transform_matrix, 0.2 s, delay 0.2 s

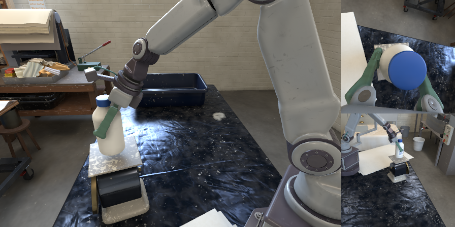R 471 193 313, 41 36 -84, 67 -74 1, 74. Camera 61 392 573, 59 -65 -48, -74 -67 0
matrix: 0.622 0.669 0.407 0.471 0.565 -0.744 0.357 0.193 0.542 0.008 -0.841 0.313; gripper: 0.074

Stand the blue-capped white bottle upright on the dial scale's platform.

matrix: 0.623 0.669 0.406 0.469 0.566 -0.743 0.356 0.191 0.540 0.008 -0.842 0.295; gripper: 0.065
